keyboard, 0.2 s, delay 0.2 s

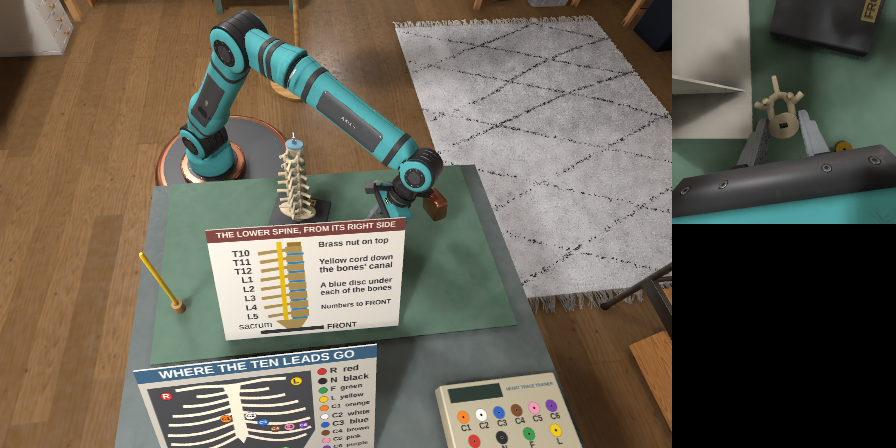R 135 911 572, -39 91 -11, -28 0 96, 37. Base. Camera 989, 3 84 53, 100 -4 0

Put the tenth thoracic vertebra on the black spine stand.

> a19 r47 s2 q11 x4
